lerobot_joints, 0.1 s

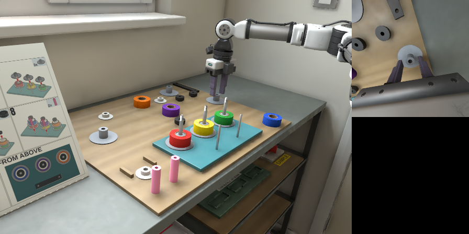R joints 69 96 -92 92 96 -88 32, 747 -212 47, 0 0 -100, -15 -99 0, 40. Torso joints 563. Base. Camera 185 676 404, 59 -70 -41, -74 -67 7
{"j1.pos": 68.9, "j2.pos": 95.8, "j3.pos": -91.6, "j4.pos": 92.2, "j5.pos": 95.7, "j6.pos": -87.9, "j7.pos": 31.7, "grip.pos": 36, "t1.pos": 563.1, "forward.pos": 0.0, "left.pos": 0.0, "turn_left.pos": 0.0}

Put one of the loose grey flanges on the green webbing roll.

{"j1.pos": 68.9, "j2.pos": 94.4, "j3.pos": -92.6, "j4.pos": 92.4, "j5.pos": 94.3, "j6.pos": -87.0, "j7.pos": 31.7, "grip.pos": 12, "t1.pos": 563.1, "forward.pos": -0.1, "left.pos": -0.1, "turn_left.pos": 0.0}
